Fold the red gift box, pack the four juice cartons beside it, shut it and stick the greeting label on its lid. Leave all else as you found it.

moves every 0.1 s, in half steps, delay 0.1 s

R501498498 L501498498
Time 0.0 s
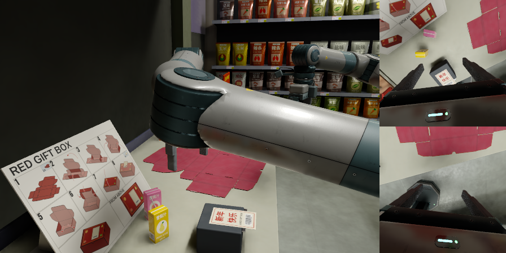C515 R597575494500600500561500579128e674521527 L500576434500600500562500579128e501520350

R501496498 L501496498
R501488498e496492501 L501488498e501494504
R501478496e496482501 L501478498e501482504
R501466496e496468501 L501466498e501470504
R501456496e496458501 L501456496e501460504
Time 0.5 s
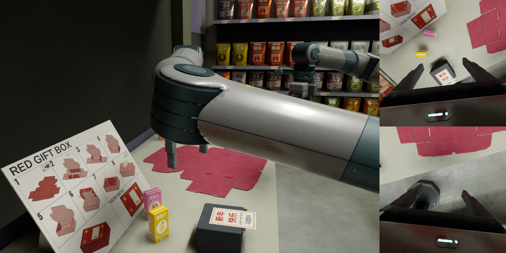C515 R597573494500600500561500579128e674520527 L500574434500600500562500579128e501519350

R501446498e496450501 L503446497e501452504
R501434498e496444499 L501436496e501444504
R501432498e496442499 L501432498e503442505
R503438499e496448499 L501440498e501448504
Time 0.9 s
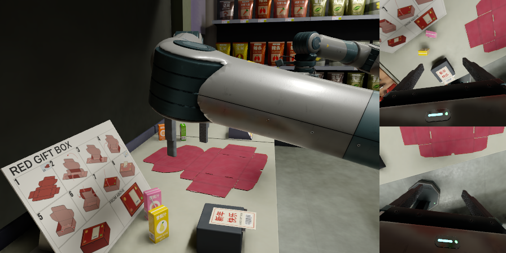C515 R597564494500600500561500579128e674512527 L500565434500600500562500579128e501511350

R503444499e496450501 L503446499e500452506
R501444498e496448501 L503444499e501450504
R501446498e496448501 L501444498e501448504
R501444496e496446501 L501444496e501448504
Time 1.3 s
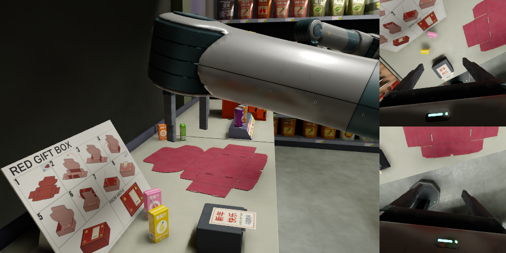C515 R597554494500600500561500579128e674502527 L500556435500600500562500579128e501502350

R501442496e496446501 L501444496e501448504
R501444496e496448501 L501444496e501448504
R501446498e496450501 L501446496e501450504
R501448498e496452501 L501448498e501452504
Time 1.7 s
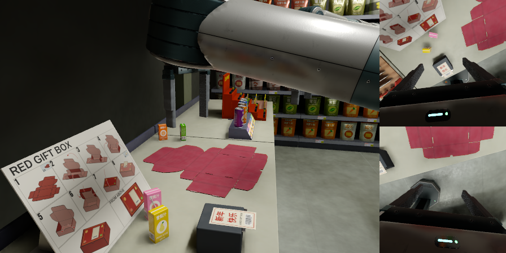C515 R597545494500600500561500579128e674493527 L500547434500600500562500579128e501492350

R501446498e496450501 L501446498e501452504
R501446496e496450501 L503446499e500452506
R501444496e496448501 L503444497e501450504
R503448497e496450501 L503448497e501450504
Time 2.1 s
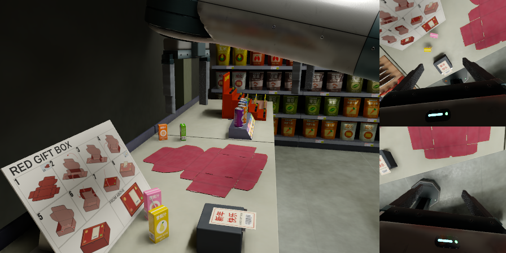C515 R597536494500600500561500579128e674485527 L500538434500600500562500579128e501484350

R503446499e496448501 L501448496e501450504
R501444498e496448501 L501444498e501448504
R501444498e496446501 L501444498e501448504
R501442496e496446501 L501442498e500446506
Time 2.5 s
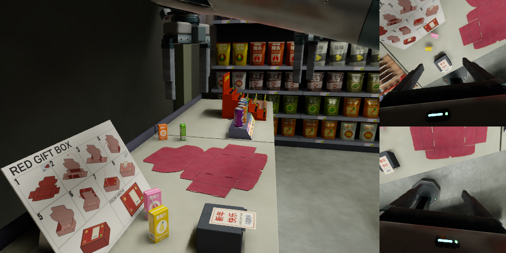C515 R597527494500600500561500579128e674476527 L500529434500600500562500579128e501475350

R501442496e496444501 L501442496e501446504
R501440496e496444501 L501440496e501446504
R501442498e496446501 L501442496e501448504
R501448498e496448501 L501448498e500450506
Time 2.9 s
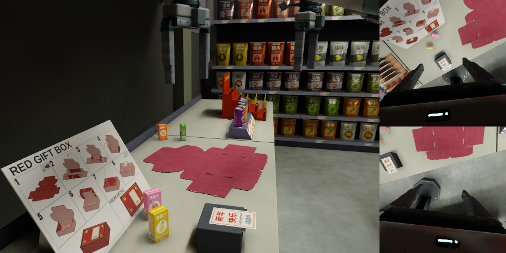C515 R597518494500600500561500579128e674466527 L500520434500600500562500579128e501466350

R501456498e496452501 L501458498e499454504
R501468496e496464501 L501468498e499466504
R501480496 L501480496
hold
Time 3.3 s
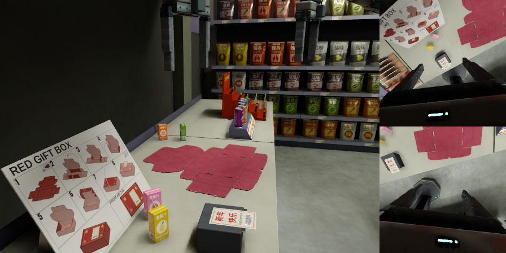C515 R597511494500600500561500579128e674458527 L500513434500600500562500579128e501457350

hold
hold
hold
L503496499 B502495501
B505488504
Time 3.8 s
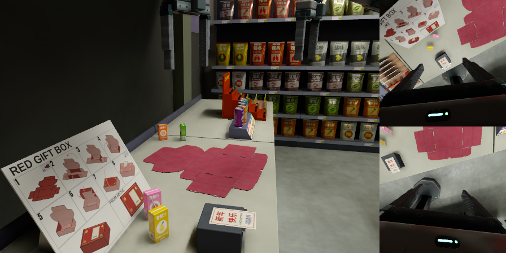C515 R597511494500600500561500579128e674457527 L499512434500600500562500579128e501456350

B508479507
R504500508 B511471509
B515464511
B518458514
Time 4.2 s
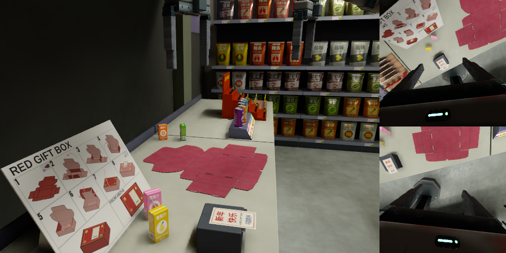C515 R596510503500600500560500580128e673457536 L501512441500600500560500580128e504456356

B520452516
B521446517
B523442518
B525439520
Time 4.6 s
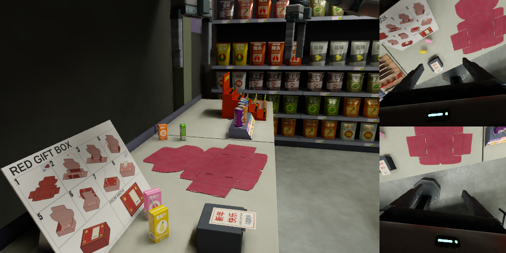C515 R596511523500600500556500583128e671457558 L503512456500600500556500583128e510456370

B527437521
B527435521
B527435521
B526436521
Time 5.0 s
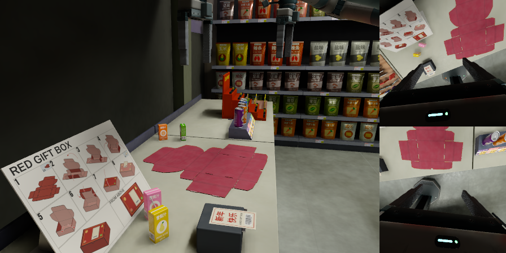C515 R594511548500600500550500586128e667457587 L506512476500600500551500586128e518456389

B526437520
B525440519
B523444518
B521449517
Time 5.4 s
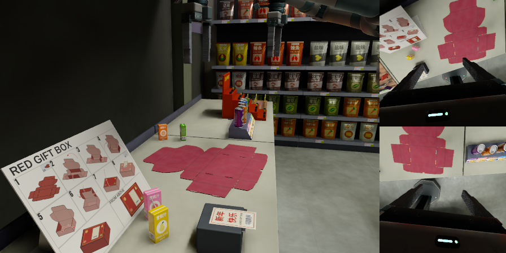C515 R591511572500600500545500589128e661457616 L507512495500600500545500589128e524456410

B518454515
B516460513
B513467510
B510475508
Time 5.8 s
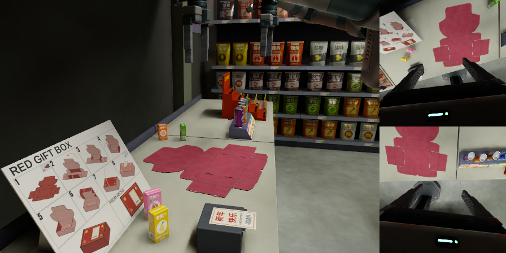C515 R587511589500600500541500591128e655457637 L507512508500600499541500591128e528456424

B507483506
B504491503
hold
hold
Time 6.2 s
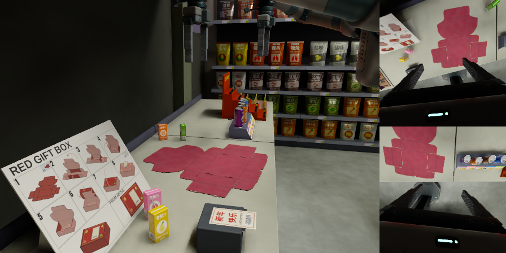C515 R586511595500600500540500592128e652457646 L507512513500600499540500592128e529456430

hold
hold
hold
hold
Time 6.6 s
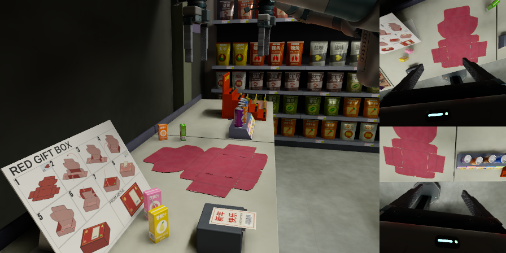C515 R586510594500600500540500592128e652457645 L507512512500600500540500592128e529456431

hold
hold
hold
R475546499503500497460 L499548496501500496460
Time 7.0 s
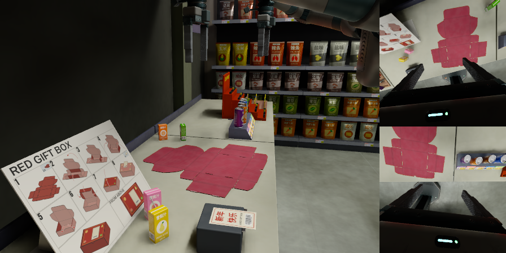C515 R586511595500600500540500592128e652457646 L507512513500600500540500592128e529456431

R447594502507500492460 L493596496500500494460
R425636504507502490460e412556479 L486638491498500493460
R415648505504504493460e417566478 L479650485495500496460
R417650504501508498460e426570477 L477650478494500500460
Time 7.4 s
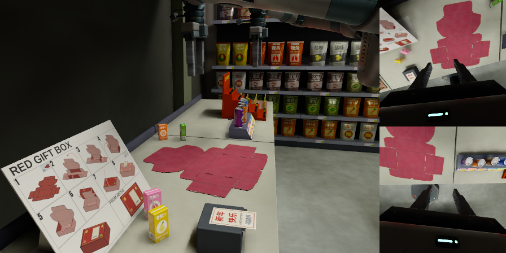C515 R577526595505600502540496591054e644462644 L505528512503600499540500592058e528464431

R422650501499510502460e437576480 L481646475492500504460e494572505
R424650501496512505472e444580478 L483644474492500506468e493572508
R422650501495514509500e462556486 L481646473494500506500e496570511
R420652502495512511500e450588474 L480648477496500505500e501548509
